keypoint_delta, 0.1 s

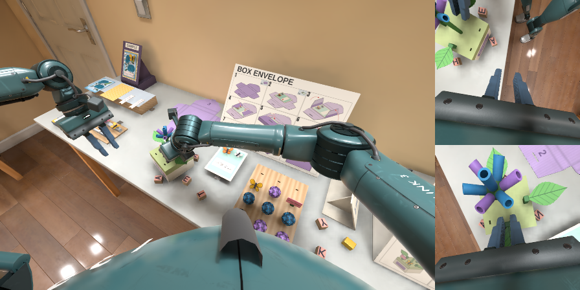R -138 468 390, -36 85 39, 75 1 66, 11. L -310 395 349, 28 94 -19, -56 0 -83, 24. Base. Head 5 48. Camera 571, 0 74 68, 100 0 0

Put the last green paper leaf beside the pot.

R500508500503500503497500497 L500500500
